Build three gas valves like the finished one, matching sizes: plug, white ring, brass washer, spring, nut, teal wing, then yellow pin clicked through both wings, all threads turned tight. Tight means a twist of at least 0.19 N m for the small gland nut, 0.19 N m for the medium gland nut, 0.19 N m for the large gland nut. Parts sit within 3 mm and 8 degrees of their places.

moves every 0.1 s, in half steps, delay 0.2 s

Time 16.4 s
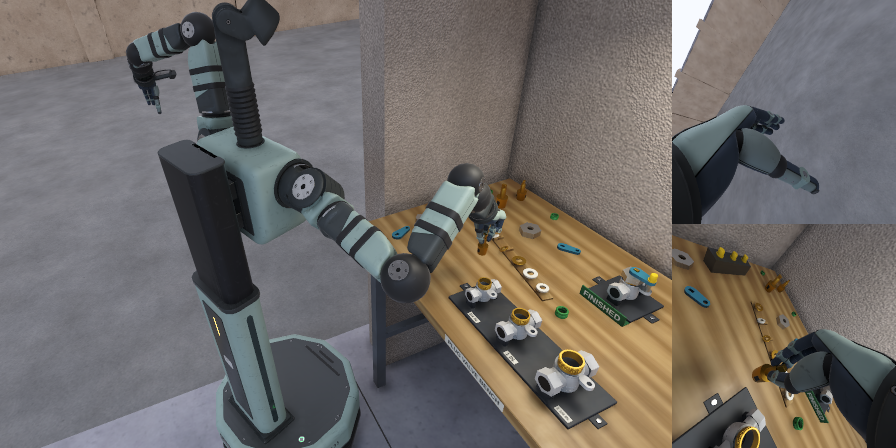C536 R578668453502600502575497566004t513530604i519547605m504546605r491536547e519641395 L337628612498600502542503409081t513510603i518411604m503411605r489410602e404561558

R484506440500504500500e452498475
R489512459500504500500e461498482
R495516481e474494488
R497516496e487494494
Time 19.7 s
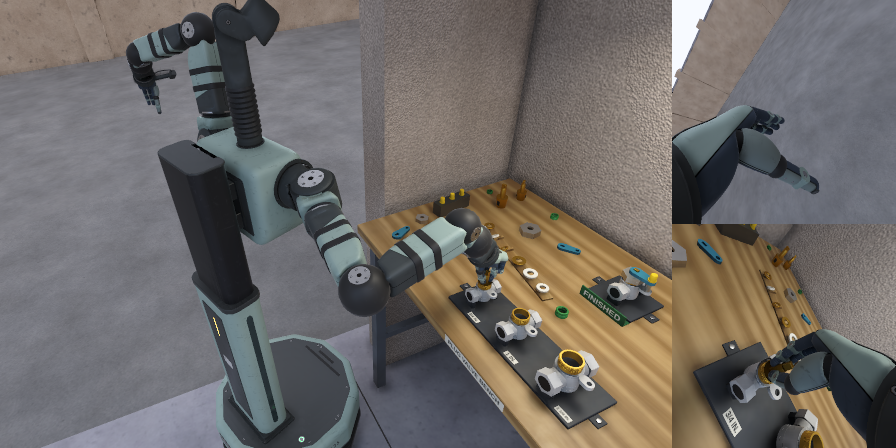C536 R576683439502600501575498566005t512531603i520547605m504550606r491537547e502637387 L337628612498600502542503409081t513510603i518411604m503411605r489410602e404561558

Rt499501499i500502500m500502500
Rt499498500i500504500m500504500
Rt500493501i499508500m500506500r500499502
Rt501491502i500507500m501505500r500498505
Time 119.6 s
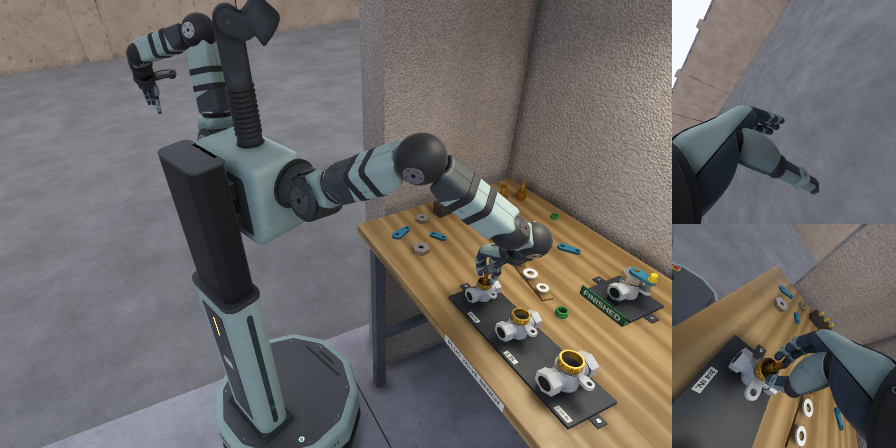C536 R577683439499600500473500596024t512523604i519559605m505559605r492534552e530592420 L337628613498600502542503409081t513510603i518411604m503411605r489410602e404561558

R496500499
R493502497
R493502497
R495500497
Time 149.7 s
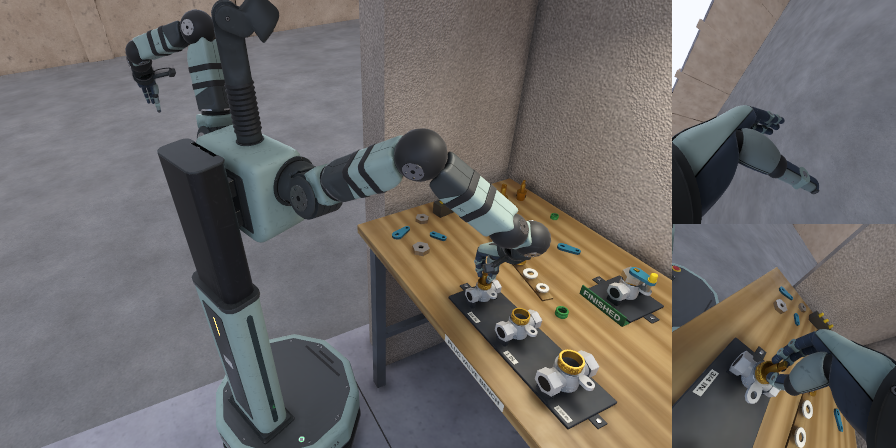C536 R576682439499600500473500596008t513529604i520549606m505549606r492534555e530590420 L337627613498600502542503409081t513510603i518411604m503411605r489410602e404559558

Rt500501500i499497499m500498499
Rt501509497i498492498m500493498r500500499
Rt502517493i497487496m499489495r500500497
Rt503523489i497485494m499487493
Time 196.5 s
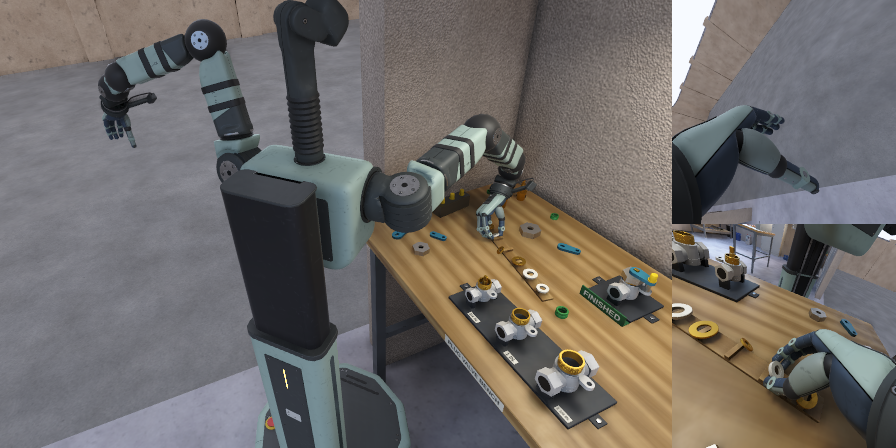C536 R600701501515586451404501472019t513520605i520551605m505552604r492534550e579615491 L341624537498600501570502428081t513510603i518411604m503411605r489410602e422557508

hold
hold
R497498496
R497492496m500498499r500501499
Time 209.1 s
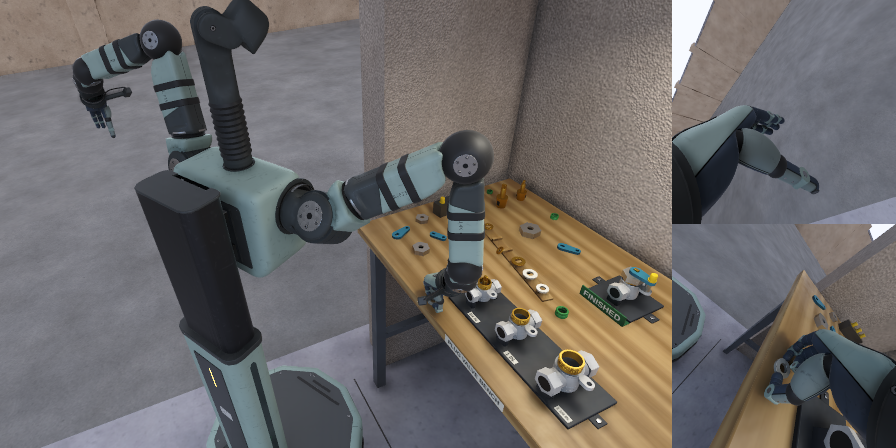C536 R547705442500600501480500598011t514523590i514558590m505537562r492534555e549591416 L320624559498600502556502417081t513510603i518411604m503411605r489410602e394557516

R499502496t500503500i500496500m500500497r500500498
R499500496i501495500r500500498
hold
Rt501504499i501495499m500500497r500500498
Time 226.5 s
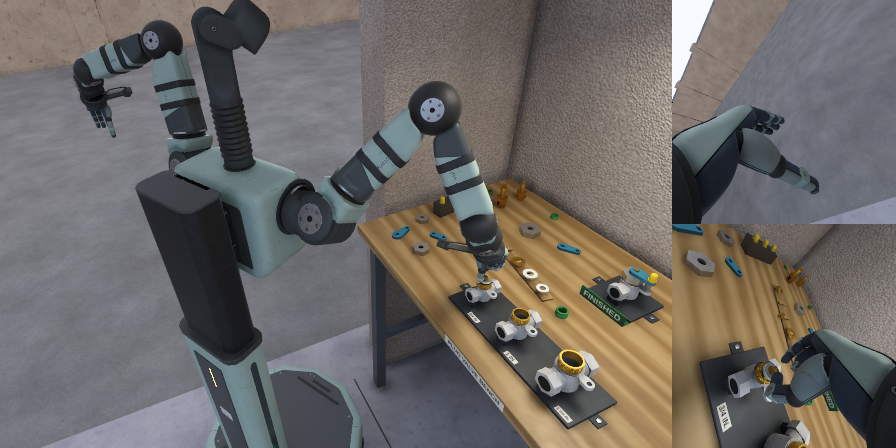C536 R575680440500600500560500580008t514524590i515552591m505536562r492534555e537574430 L320624559498600502556503417081t513510603i518411604m503411605r489410602e394557516

Rt500501499i500498499
Rt501504498i501495498m500500498r500501499
Rt500501500i500500501m499500500r500501500
R500504498t500501500i500499500m499500500r500500499
R500508498t500500501i500503501m500500501r500500501
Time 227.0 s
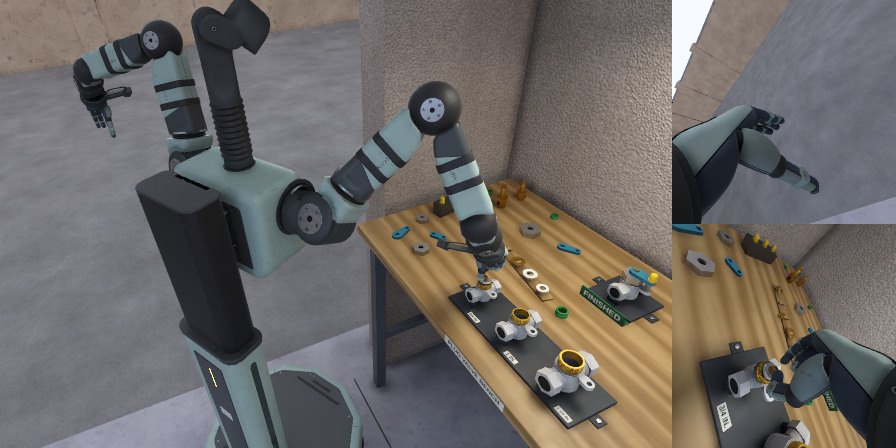C536 R575680440500600500560500580003t515527590i515549590m505536561r492534555e537574430 L320624559498600502556503417081t513510603i518411604m503411605r489410602e394557516

R498510498
R498510498
R498510498
R498510498
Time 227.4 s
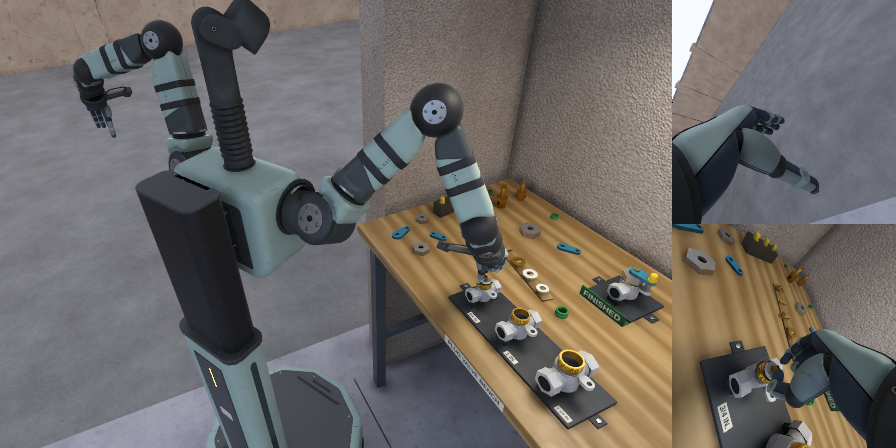C536 R575682440500600500560500580004t515527591i515552592m505536562r492534556e538575430 L320624559498600502556503417081t513510603i518411604m503411605r489410602e394557516

R500506502
hold
hold
R497498494
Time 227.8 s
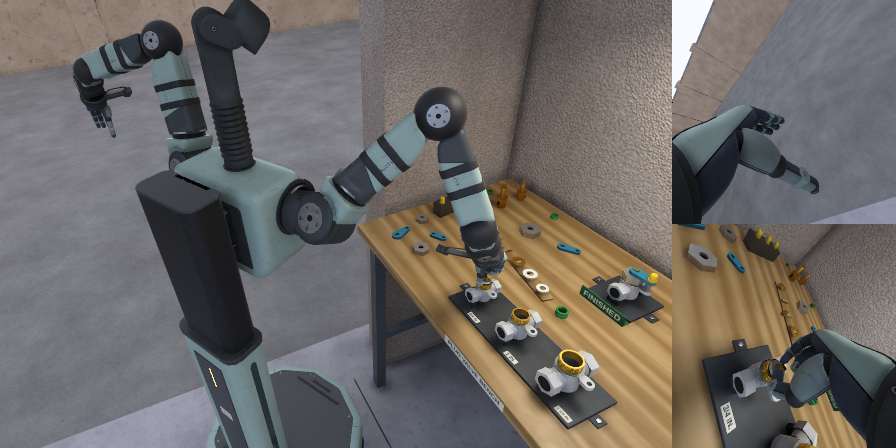C536 R576684440500600500560500580004t515527591i515552592m505536562r492534556e540576430 L320624559498600502556503417081t513510603i518411604m503411605r489410602e394557516

R493498495
R491498497
R497498496
R503500493
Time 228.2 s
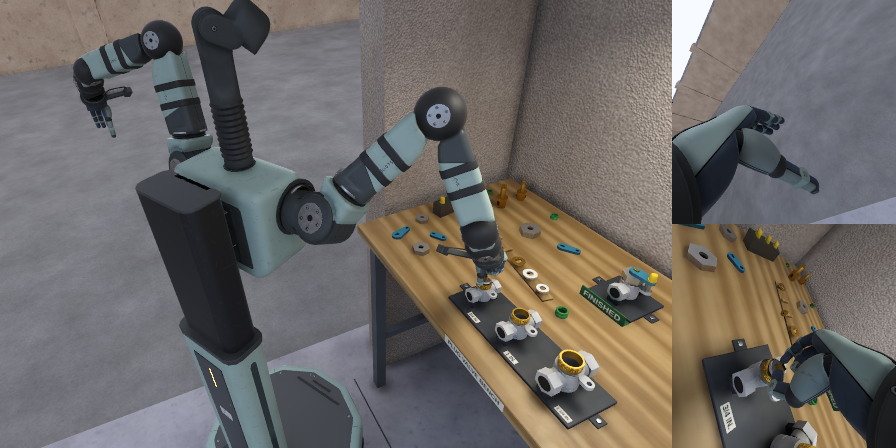C536 R575684440500600500560500580004t515527591i515552592m505536562r492534556e539576429 L320624558498600502556503417081t513510603i518411604m503411605r489410602e394557516

R506500497
R504500501
R501498504
R497498505
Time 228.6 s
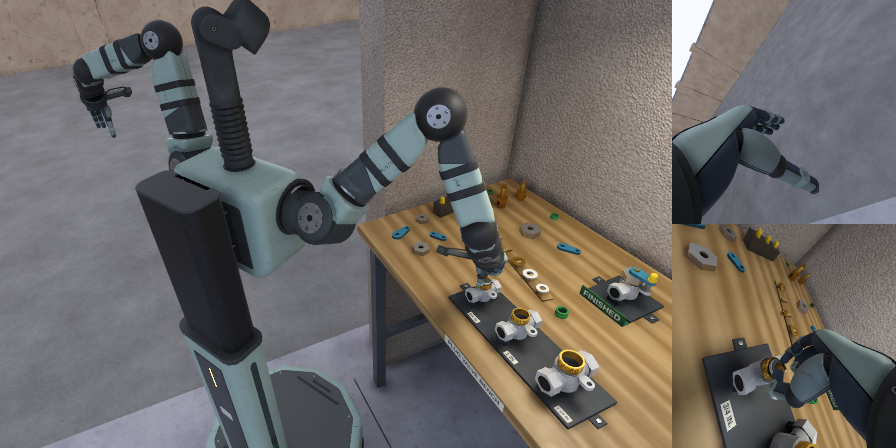C536 R576684439500600500560500580004t515527591i515552592m505536562r492534556e540576429 L320624559498600502556503417081t513510603i518411604m503411605r489410602e394557516

R494498501
R495498497
R497492494
R499484496
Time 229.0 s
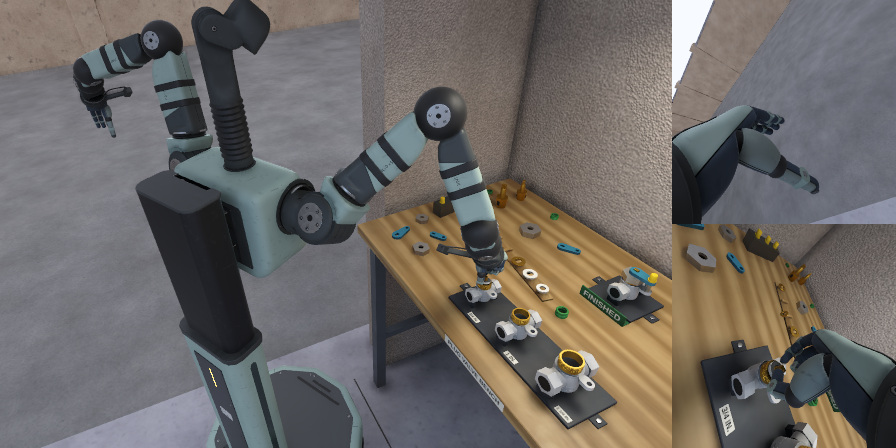C536 R575684440500600500560500580004t515527591i515552592m505536562r492534556e539576430 L320624559498600502556503417081t513510603i518411604m503411605r489410602e394557516

R500480498
R498480498t500498500i499501500
R498488498t500495500i499505500
Rt499491501i498508500
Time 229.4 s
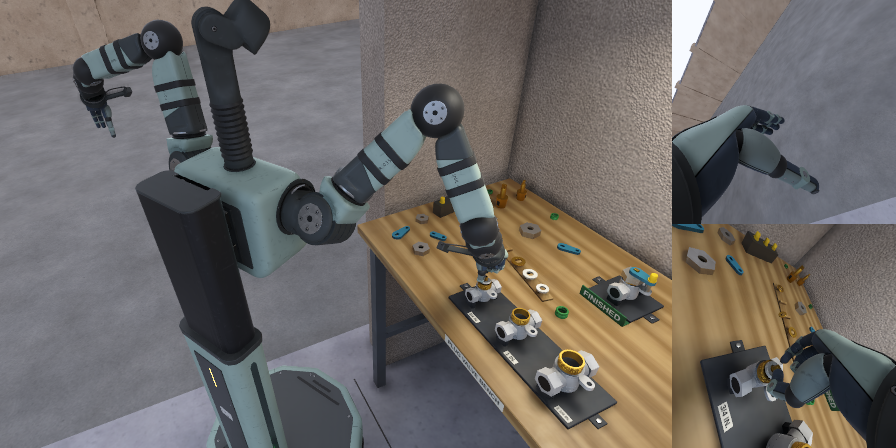C536 R575681439500600500560500580004t515527591i515552592m505536562r492534556e537574430 L320624558498600502556503417081t513510603i518411604m503411605r489410602e394557516

Rt499490501i499509500
hold
Rt500497499
Rt500499499
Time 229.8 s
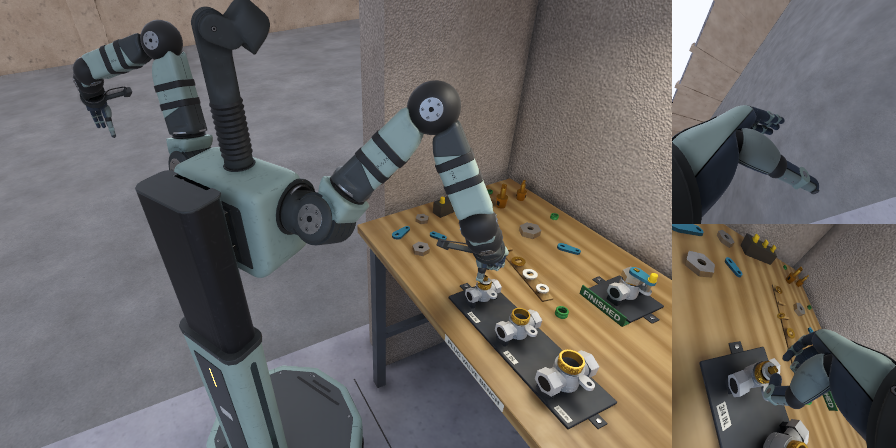C536 R575680440500600500560500580018t514518591i514560592m505536562r492534556e537574430 L320624559498600502556503417081t513510603i518411604m503411605r489410602e394557516

hold
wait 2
R498502500
R498504500498500502500t500502500i500498500
Rt500505500i500495500
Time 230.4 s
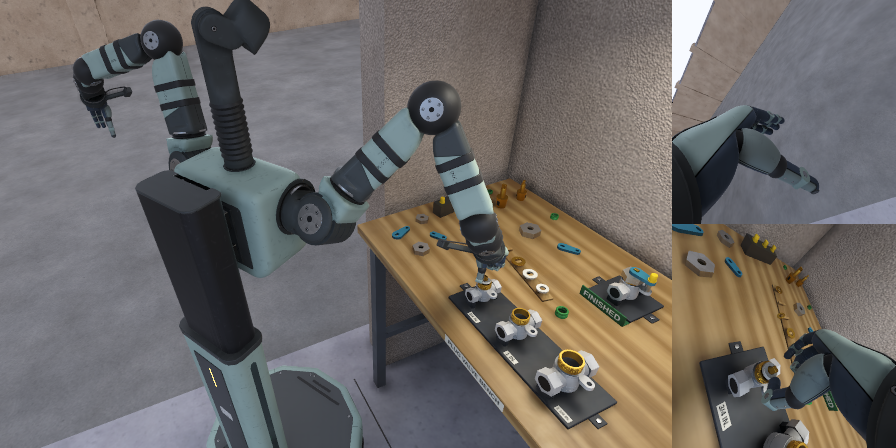C536 R575680440500600500560500580020t514516591i514562592m505536562r492534556e537574430 L320624559498600502556503417081t513510603i518411604m503411605r489410602e394557516

R500500498500500500500t501509500i501491500
Rt501509500i501495500
Ri501495500
Rt499497499i500498499
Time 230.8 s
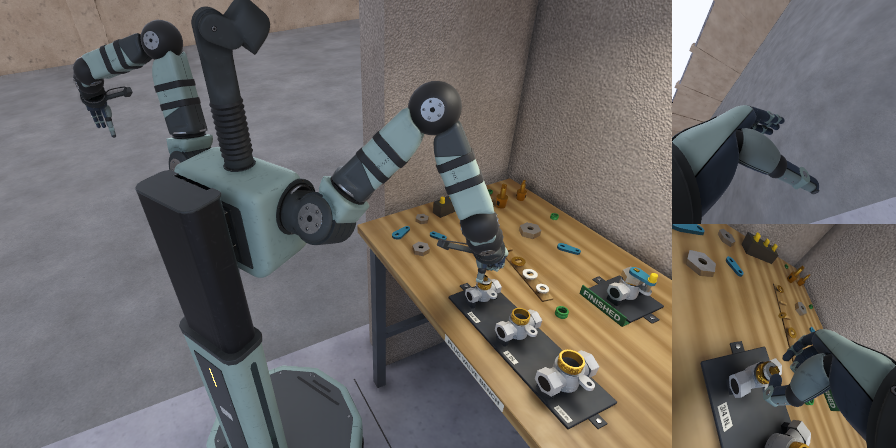C536 R575681440499600500560501580010t515524591i515555592m505536562r492534556e537574431 L320624559498600502556503417081t513510603i518411604m503411605r489410602e394557516

Rt499497499i500496498m500500499r500500498
Rt500497500i500498500m500500501r500499500
Rt500502501
Rt501504501m500500501r500500501
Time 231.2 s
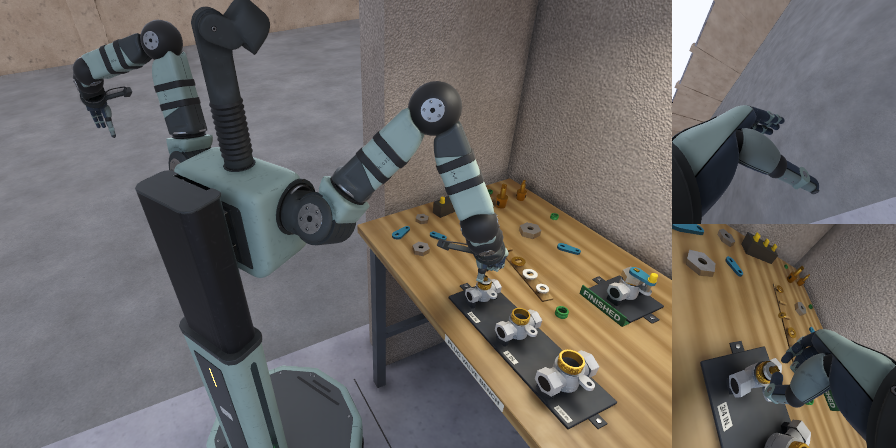C536 R575681440499600500560500580009t514523590i515552591m505536562r492534555e537574430 L320624559498600502556503417081t513510603i518411604m503411605r489410602e394557516

Rt500502500
Rt500502499i500497499m500500499r500500499
Rt500500499i500499500r500500499
R498504500r500499500
R498508500t500502499i500498499r500500499
R500510498t500500501i500501500m500500501r500500501
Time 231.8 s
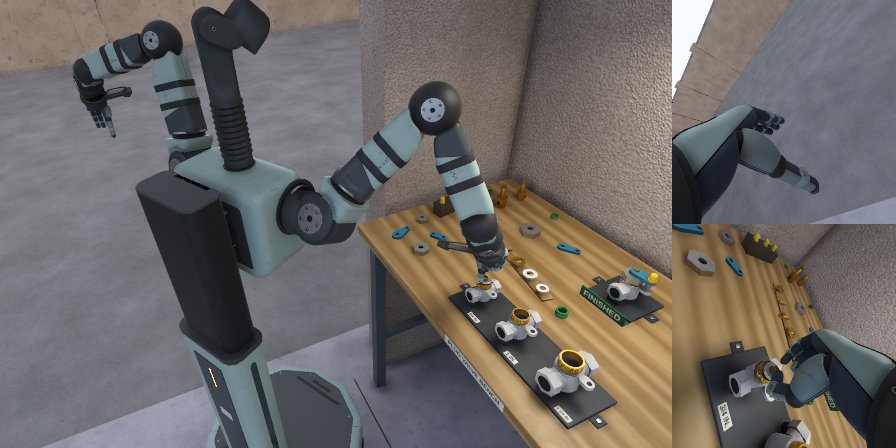C536 R575681440499600500560500580005t515526590i515551592m505536562r492534555e537574431 L320624559498600502556503417081t513510603i518411604m503411605r489410602e394557516

R500510498t500501501
R498510498
R498510498t500501500
R500506500
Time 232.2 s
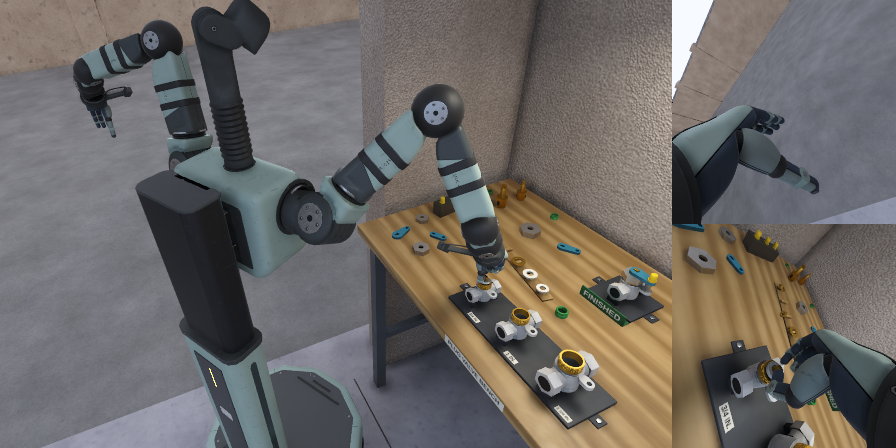C536 R575683440499600500560500580005t515527591i515552591m505536563r492534556e539576430 L320624559498600502556503417081t513510603i518411604m503411605r489410602e394557516

R501502504
R498498500
R497498496
R495498497
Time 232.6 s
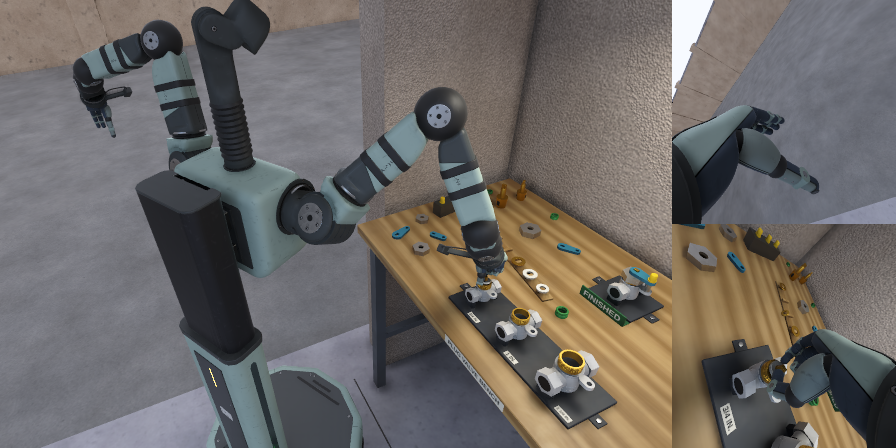C536 R576684440499600500560500580004t515527591i515552592m505536563r492534556e540576430 L320624559498600502556503417081t513510603i518411604m503411605r489410602e394557516

R493500497
R495498495
R501498494
R505498495
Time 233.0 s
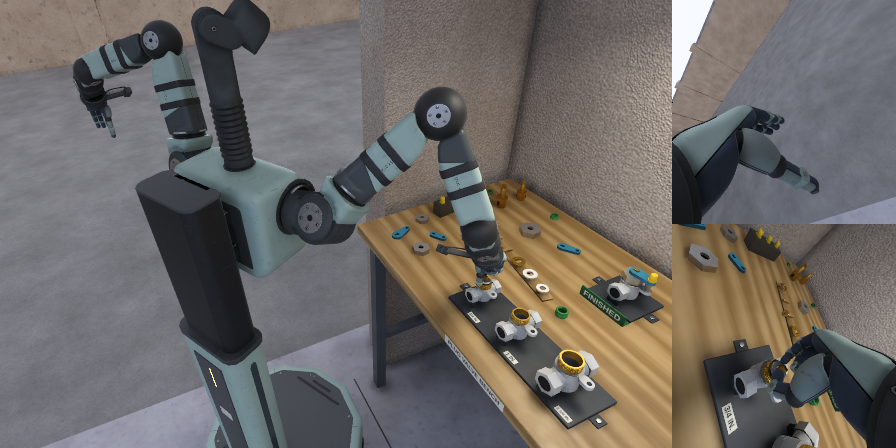C536 R575684440499600500560500580004t515527591i515552592m505536563r492534556e539576430 L320624558498600502556503417081t513510603i518411604m503411605r489410602e394557516

R506500499
R503500504
R497500507
R494498501
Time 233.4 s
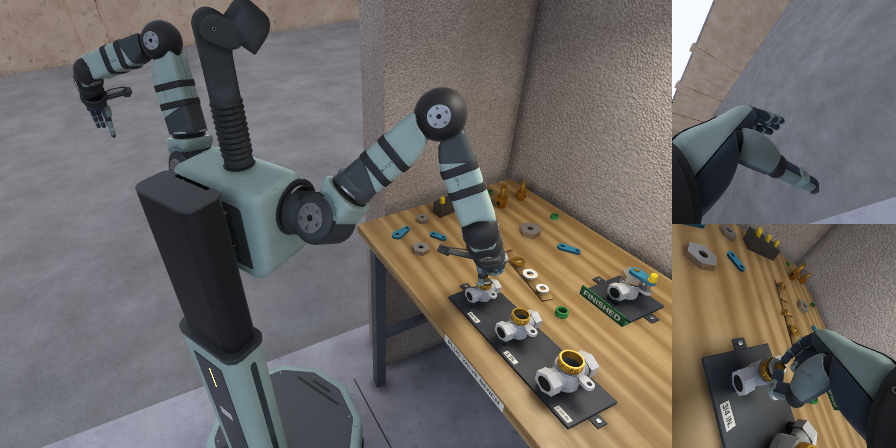C536 R576684440499600500560500580004t515527591i515552592m505536563r492534556e540577430 L320624559498600502556503417081t513510603i518411604m503411605r489410602e394557516

hold
R497490496
R497484496
R498480498
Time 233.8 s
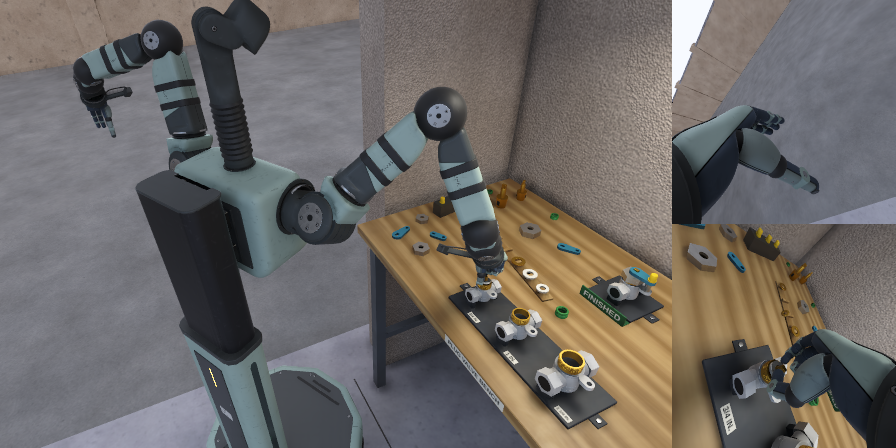C536 R575684440499600500560500580004t515527591i515552592m505536563r492534556e539576430 L320624559498600502556503417081t513510603i518411604m503411605r489410602e394557516

R498480498t500498500i500502500
R500488498t499494500i499505500
R500494498t499491500i499509500
Rt499491500i499509500
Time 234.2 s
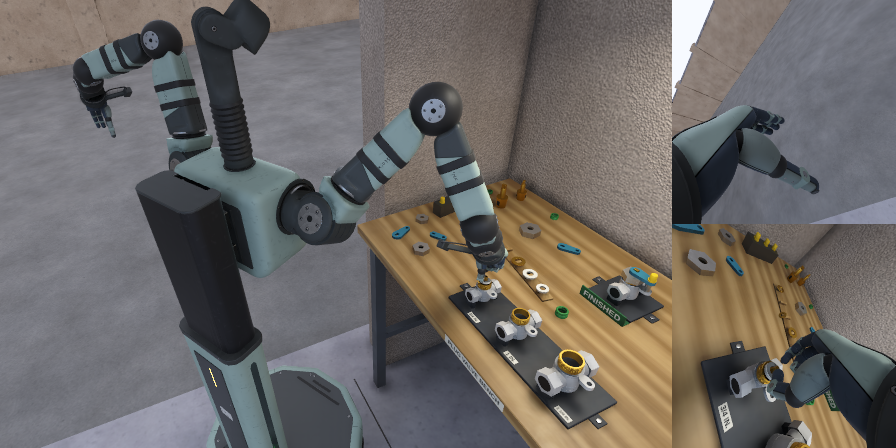C536 R575680440500600500560500580005t515526591i515553592m505536563r492534556e537574431 L320624559498600502556503417081t513510603i518411604m503411605r489410602e394557516

hold
hold
hold
hold
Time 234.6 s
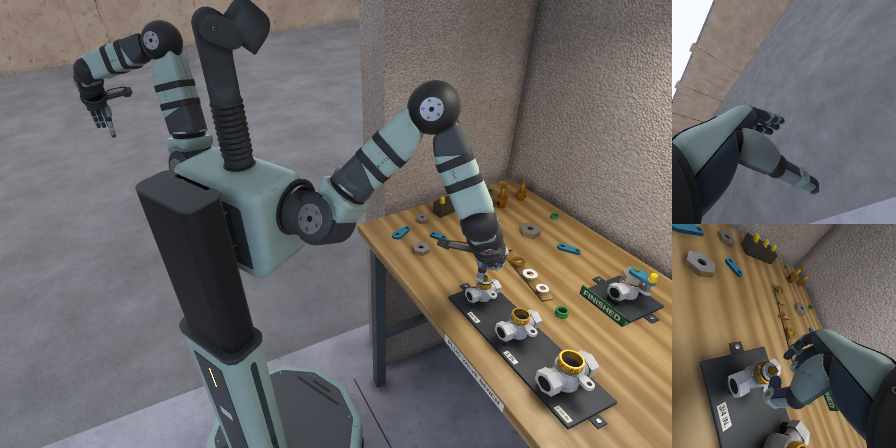C536 R575680440499600500560500580020t513517591i514563592m505536563r492534556e537574431 L320624559498600502556503417081t513510603i518411604m503411605r489410602e394557516

R498502498
R500504498t500502500i500498500
R500504498500502498500t501505500i500495500
Rt501509500i501491500
Rt501506500i500499500
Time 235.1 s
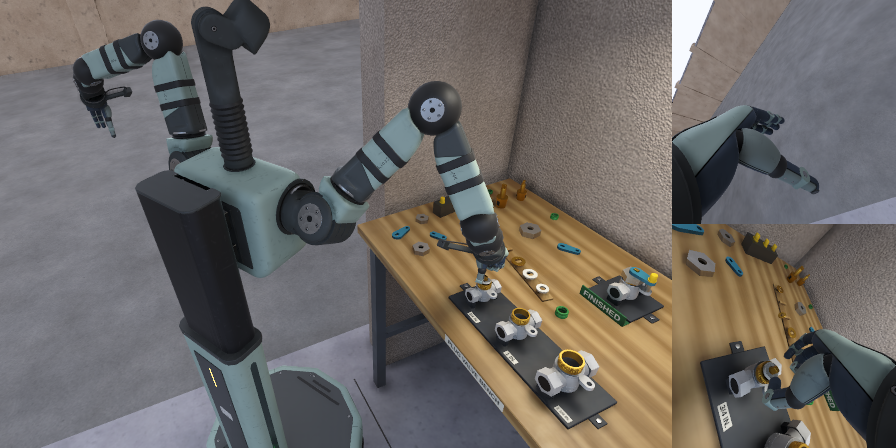C536 R576681440500600500561500579016t514519591i514560592m505536563r492534556e537574430 L320624559498600502556503417081t513510603i518411604m503411605r489410602e394557516

Rt500501499i500498499m500500499r500500499
Rt499495500i500498500
Rt500499500i501495500
Rt500502500
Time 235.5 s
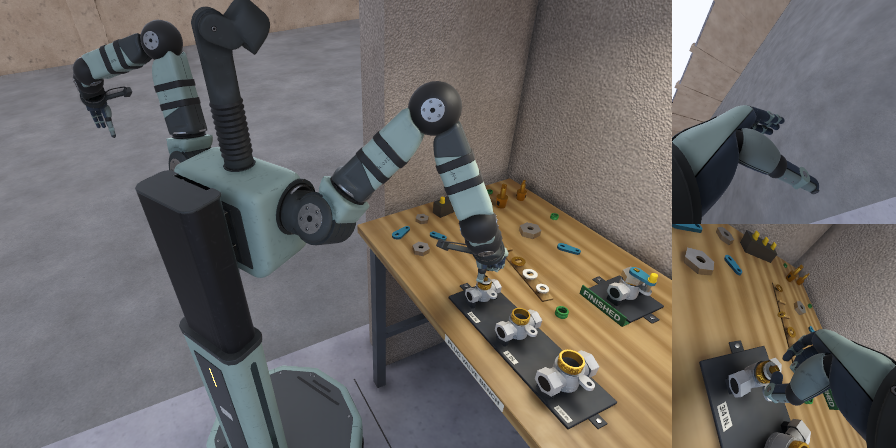C536 R575681440500600500561500579012t514521590i514556591m505536562r492534555e537574431 L320624559498600502556503417081t513510603i518411604m503411605r489410602e394557516

Ri501497500m500500501r500500501
Rt500504500i500498500
Rt501504500
Rt500500499
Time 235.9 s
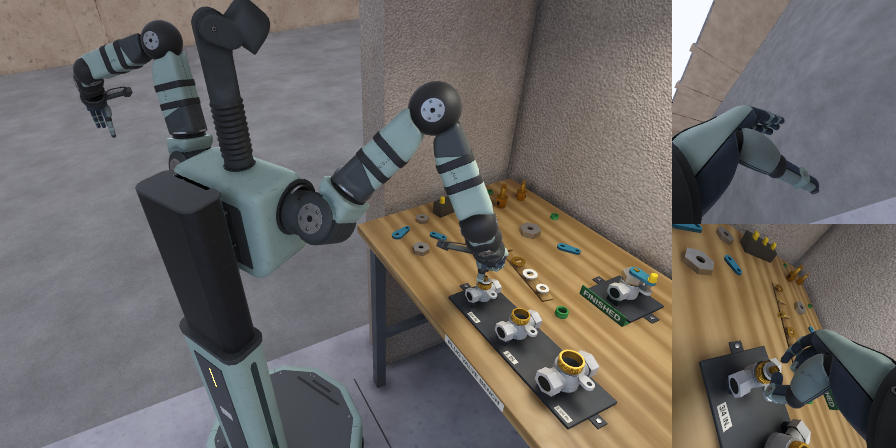C536 R576681440500600500561500579007t514524590i515552592m505536562r492534556e537574431 L320624559498600502556503417081t513510603i518411604m503411605r489410602e394557516

Rt500502499i500496499m500501498r500500498
Rt500501500i500499500m500501500r500500499
Rt500500501i500499499
R498504498t500503499i500498499m500500499r500500499
R498508498t500501500i500501500m500500501r500500501
R498512498
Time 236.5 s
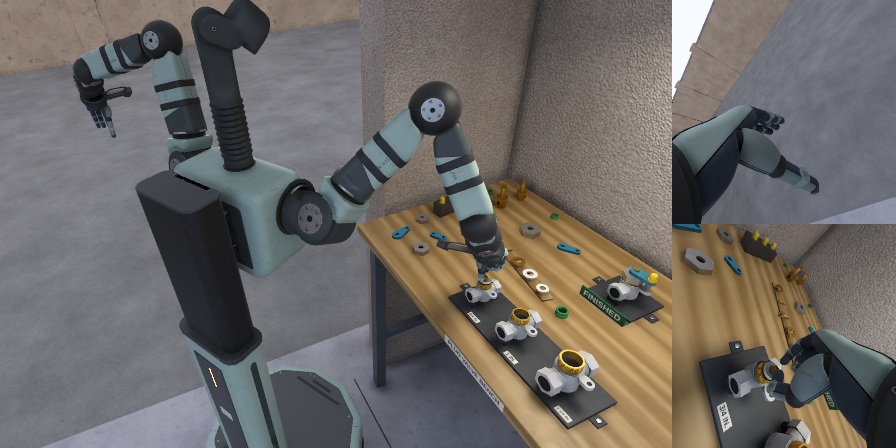C536 R575681440500600500561500579004t514527590i515550591m505537562r492534555e537574430 L320624559498600502556503417081t513510603i518411604m503411605r489410602e394557516

R498512498m500500501
R498512498
R500510500
R500506502
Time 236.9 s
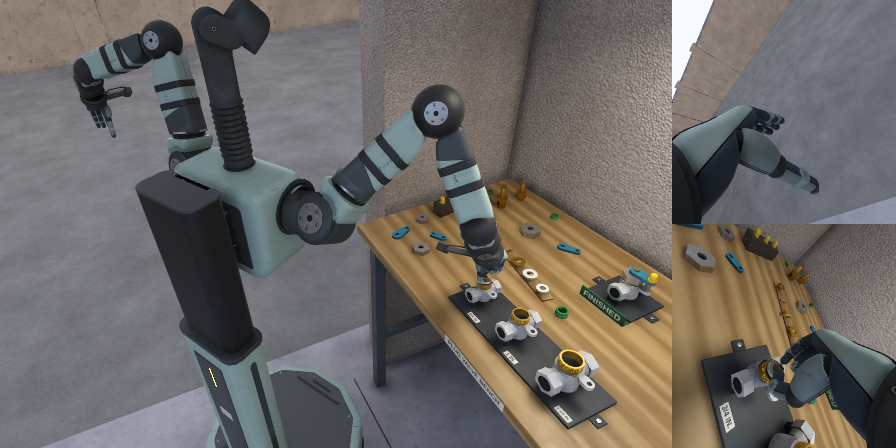C536 R575684440500600500561500579004t515528590i515551591m505537563r492534556e539576430 L320624559498600502556503417081t513510603i518411604m503411605r489410602e394557516

R500502502
hold
R497498496
R493498495
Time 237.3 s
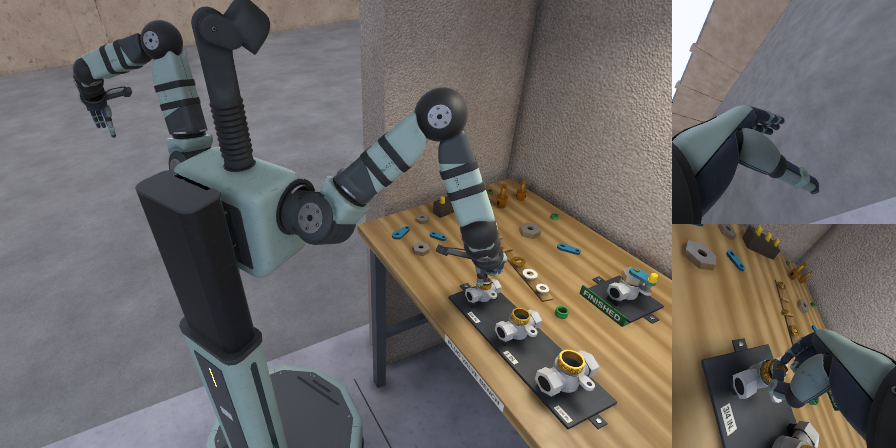C536 R576685440500600500561500579004t514528590i515551591m505537563r492534556e540577430 L320624559498600502556503417081t513510603i518411604m503411605r489410602e394557516

R493498497
R497498496
R501498494
R503500495
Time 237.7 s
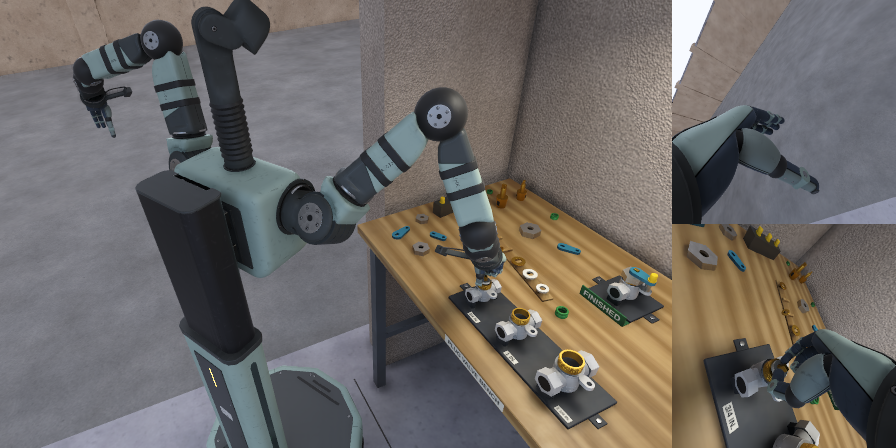C536 R575685440500600500561500579004t514528590i515551591m505537563r492534556e540577430 L320624558498600502556503417081t513510603i518411604m503411605r489410602e394557516

R506500501
R503500504
R497498505
R494498501
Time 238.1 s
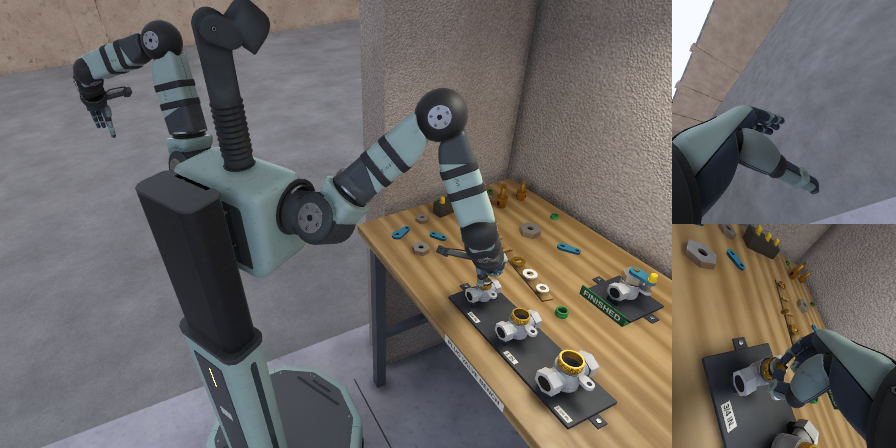C536 R576685440500600500561500579004t514528590i515551591m505537563r492534556e540577430 L320624558498600502556503417081t513510603i518411604m503411605r489410602e394557516

R495496497
R497490494
R499484496
R500478498
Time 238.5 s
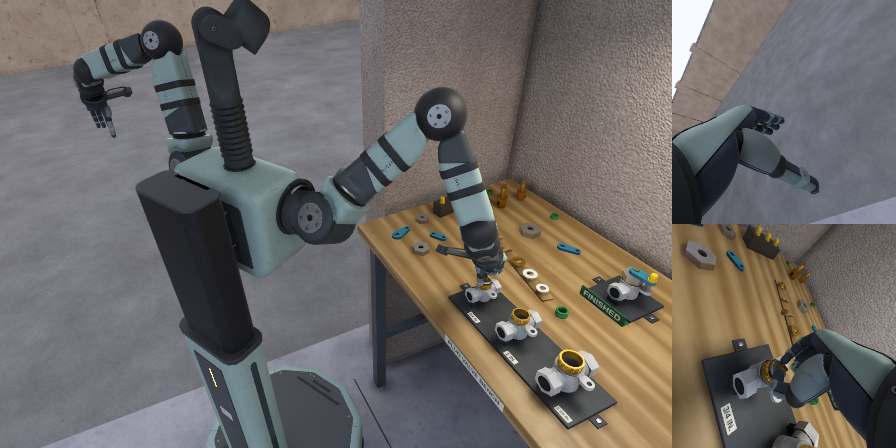C536 R575684440500600500561500579004t514528590i515551591m505537563r492534556e539576430 L320624559498600502556503417081t513510603i518411604m503411605r489410602e394557516

R498478500t500498500i500502500
Rt500494500i499505500
Rt500491501i499509500
Rt499490501i498509500
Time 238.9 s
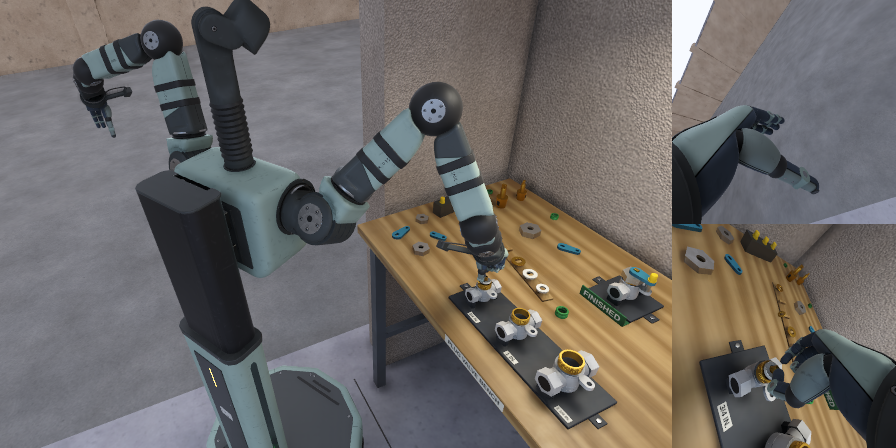C536 R575680440500600500561500579006t514526590i515553591m505537563r492534556e537574431 L320624559498600502556503417081t513510603i518411604m503411605r489410602e394557516

Rt499493500i499507500
hold
R498498498
hold
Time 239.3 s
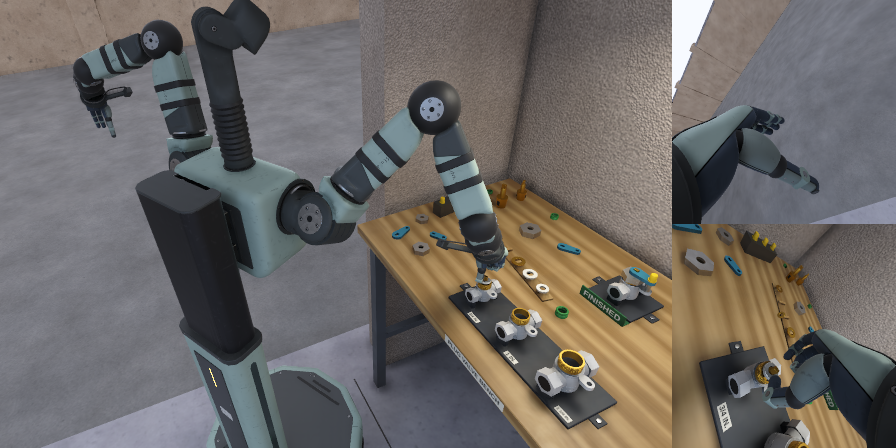C536 R575680440500600500561500579020t514517591i514562591m505537563r492534556e537574431 L320624559498600502556503417081t513510603i518411604m503411605r489410602e394557516

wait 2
Rt500503500i500497500
Rt501505500i501495500
hold
Ri501495500
Rt500502500i500495500
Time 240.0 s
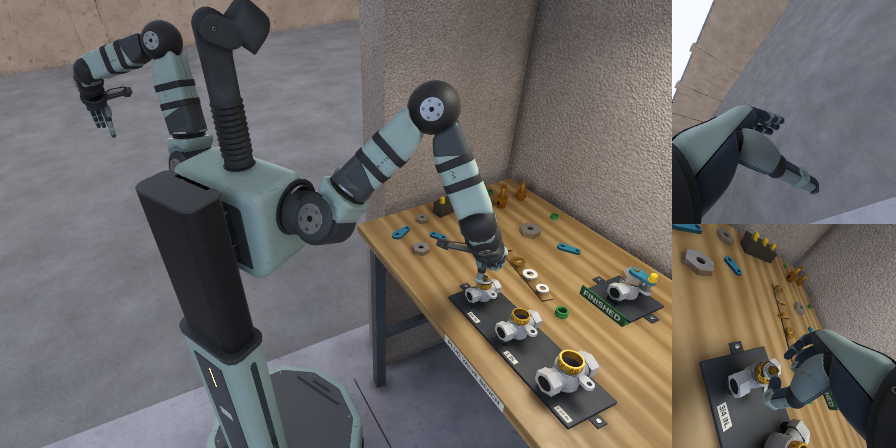C536 R575680440500600500561500579016t514519590i514559591m505537563r492534556e537574431 L320624559498600502556503417081t513510603i518411604m503411605r489410602e394557516

hold
Rt500502500i500497500
Rt500503500
Rt500503500
